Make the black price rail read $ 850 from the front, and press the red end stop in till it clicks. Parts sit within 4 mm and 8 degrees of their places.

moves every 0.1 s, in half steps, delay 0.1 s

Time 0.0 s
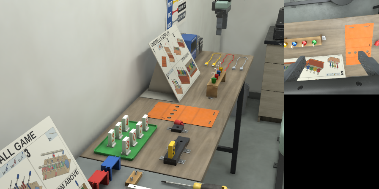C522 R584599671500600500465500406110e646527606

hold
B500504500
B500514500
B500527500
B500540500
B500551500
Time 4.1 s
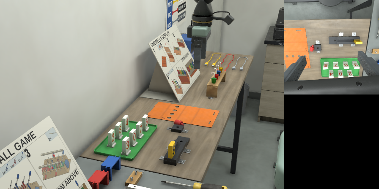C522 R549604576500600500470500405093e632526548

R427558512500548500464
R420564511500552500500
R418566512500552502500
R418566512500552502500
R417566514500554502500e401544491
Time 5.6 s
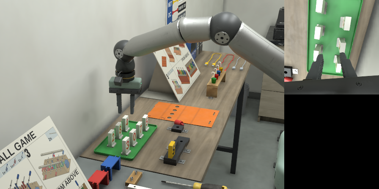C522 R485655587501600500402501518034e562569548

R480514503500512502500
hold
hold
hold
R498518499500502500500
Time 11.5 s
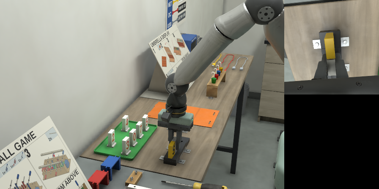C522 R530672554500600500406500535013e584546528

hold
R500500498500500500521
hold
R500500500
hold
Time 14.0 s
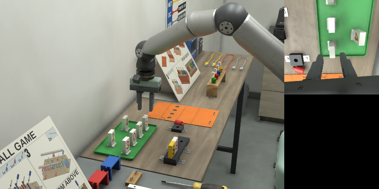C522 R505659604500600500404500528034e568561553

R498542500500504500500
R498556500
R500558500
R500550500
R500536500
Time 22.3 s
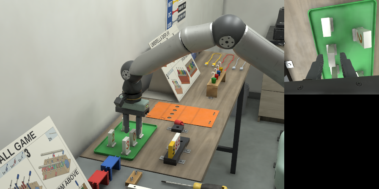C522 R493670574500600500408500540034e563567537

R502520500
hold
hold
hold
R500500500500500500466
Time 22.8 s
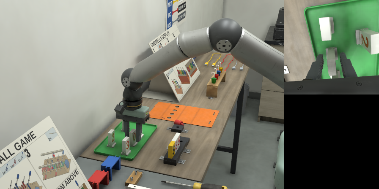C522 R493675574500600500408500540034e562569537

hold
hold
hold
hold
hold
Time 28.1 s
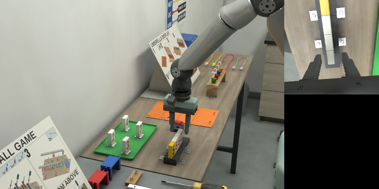C522 R535663571500600500407500537042e589542535

R505506598500522500500
R505520606500524500500
R507522605500524500500
R506520601500524500500
R506518591500522500500
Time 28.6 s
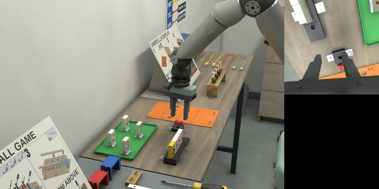C522 R537663597500600500417500555042e583546546

R505514571500516502500
R503508547500510502500
R501504520502506500500
hold
R500500498500500500500
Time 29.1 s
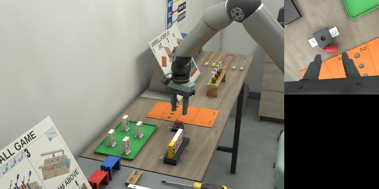C522 R538666614500600500425500566042e577551555

hold
R500504500
R500516500
R500530502500502500500
R500536502
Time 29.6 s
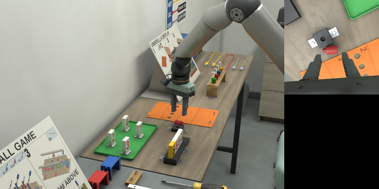C522 R538668614500600500425500566042e577552556

R500534502
R500528500
R500522500
R500512500
hold
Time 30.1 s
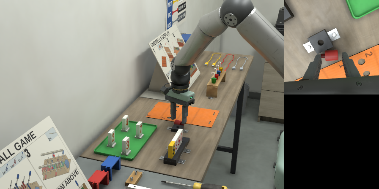C522 R538676614500600500426500567042e573556558

hold
R500500500500500500482
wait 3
R500500500500500500496
hold
hold
R500490500500494500500
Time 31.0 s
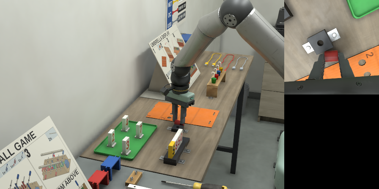C522 R538677614500600500426500567027e573556558

R500474500500482500500
R496466493500468500500
R489470482500458500500
R485482471500452500500
R481496463500450500500
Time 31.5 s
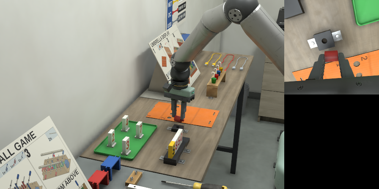C522 R537671612500600500413500549027e577552557

R477506456500450500500
R477508454500450500500
R477506454500450500500
R477506456500450500500
R477508458500454500500
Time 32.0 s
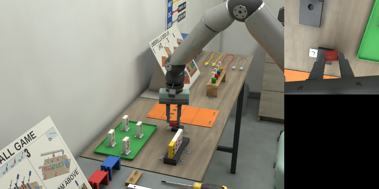C522 R531671601500600500400500503027e578550555

R480508462500458500500
R485516473500468500500
R492526485500484500500e485514497
R497524495498494500500e485512499
Re494506499
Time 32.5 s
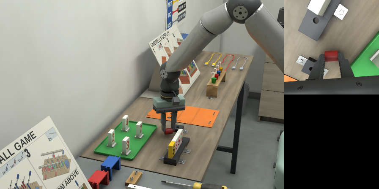C522 R526675592500600500405500470027e576552554

hold
hold
R500500500500500500515
hold
hold
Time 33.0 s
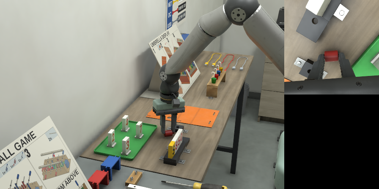C522 R526677592500600500405500469042e576553554

R502488500502504500500
R502470500504510501500
R500468500509522502500
R500482502513536503500
R500496500517544502500
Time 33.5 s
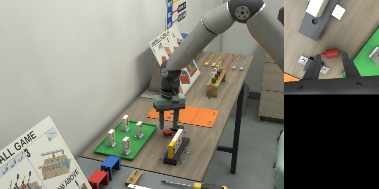C522 R526672592499600503403500478042e578550550

R500498500518548500500
R500496500520548497500
R498496500520548497500
R500498500520548497500
R500498502519548493500
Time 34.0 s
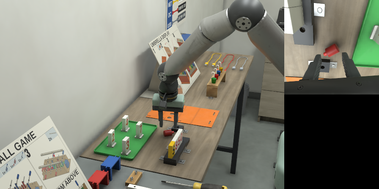C522 R526671592505598520402500522042e574554534

R500496502517548492500
R500498500517548492500
R502498500516548490500
R500498500516548488500
R500496502513548487500
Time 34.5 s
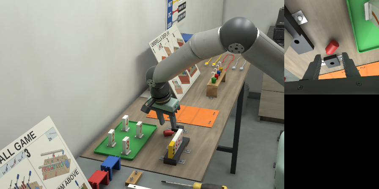C522 R526670592524593529422500563042e567567521

R502496500513548485500
R502498500510546483500
R500498500508542484500
R500498500505536488500
R502498500504526491500
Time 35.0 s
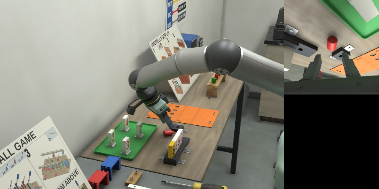C522 R527669592548584523457500590042e558582522

R502498500503514495500
R500500500500506498500
hold
R500502502500500500500
hold
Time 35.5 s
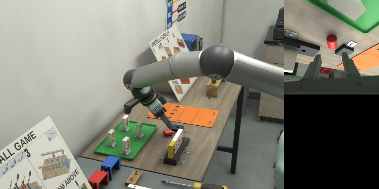C522 R527668592555582517470500595042e555585525

R498508500
R497522503
R495534503
R496538501
R498536500
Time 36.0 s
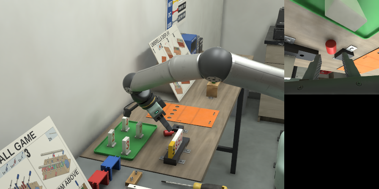C522 R526673593555582518470500595042e554588526

R500528500
R502518501
hold
R500500500
hold
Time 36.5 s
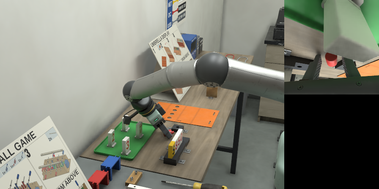C522 R526679593555582518470500595042e553592526

R500500500500500500460
R500500500500500500460
R500500500500500500460
hold
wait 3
R500490500498496507500
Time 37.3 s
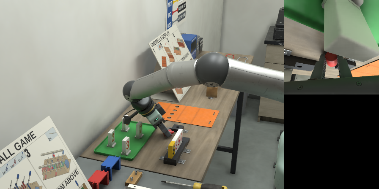C522 R526679593555582518470500595023e553591526

R500472500494490516500
R500456498490482527500
R499450496484478537500
R504460491481476540500
R511480487479474540500
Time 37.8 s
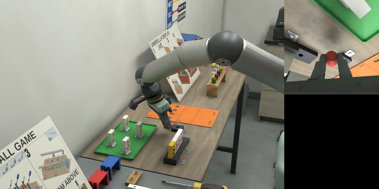C522 R526670592531594515456500590023e560575525

R512496481475472539500
R514500480472472538500
R514500482472474538500e554434571
R514500480470474536500e550446580
R514500480467474533500e542462587
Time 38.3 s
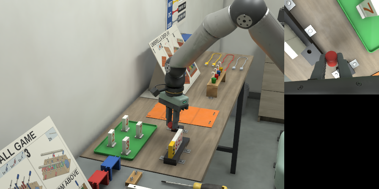C522 R530669587494600495434500576023e577552537

R514500480464474531500e531476587
R515502478462474532500
R514502480462472530500
R514500480461472528500
R516500480459472524500
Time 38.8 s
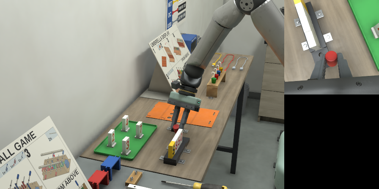C522 R533669582472587459417500556023e584546560

R516500480458474523500
R514502482460476520500
R511500485466480514500
R510500489475484508500
R506500492485490506500
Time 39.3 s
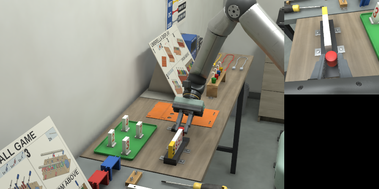C522 R537669577471561427407500537023e581556578

hold
hold
hold
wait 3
R500502500
R500506498
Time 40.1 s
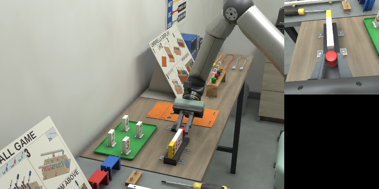C522 R538669576472558423406500535023e580558581

R499508496
R499510494
R499510494
R500512498
R500512500
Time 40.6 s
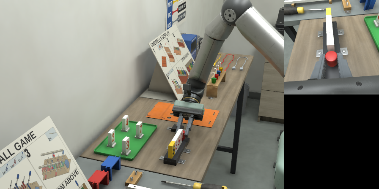C522 R537671575472558423406500535023e578559581

R500512500
R500510500
R500510500
R500512500
R500512500
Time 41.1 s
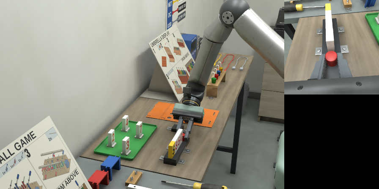C522 R537674575471557423406500535023e577562582

R500514500
hold
hold
R500504500
R500496500
hold
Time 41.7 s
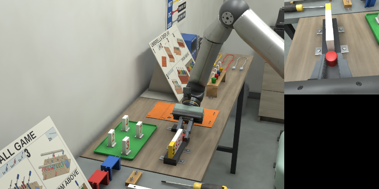C522 R537674575471557423406500535023e577562583

R500494500
hold
hold
R500500500
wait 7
R500500500500500500522
hold
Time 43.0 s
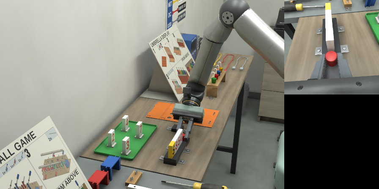C522 R537674575472558423406500535023e577562582

hold
hold
R501496504
R505476513
R510454524502500500500
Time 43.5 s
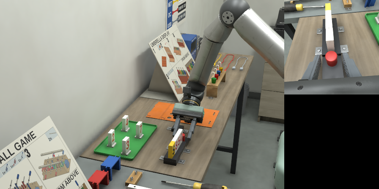C522 R537673576472558423406500535045e577561582

R512438532507500496500
R513430536515500494500
R513424536521500493500
R512426532524500490500
R508440525520500491500
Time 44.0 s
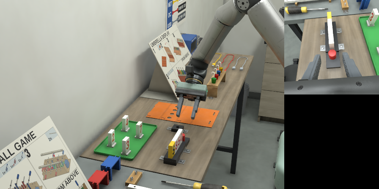C522 R541655585474568432406500535045e587549576

R506460517513498495500
R503482512508500498500
R500494502502500500500
R500500498
hold
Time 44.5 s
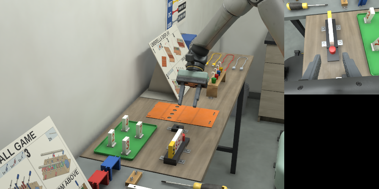C522 R542648588477575438406500535045e594542570

hold
hold
hold
hold
hold
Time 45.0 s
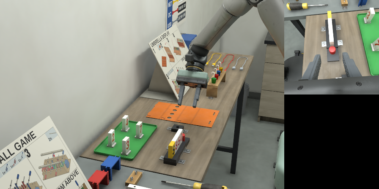C522 R542648588477575438406500535045e594543570

hold
hold
hold
hold
hold
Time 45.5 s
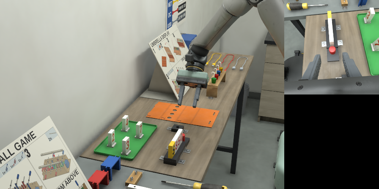C522 R542648588477575438406500535045e594543570

done
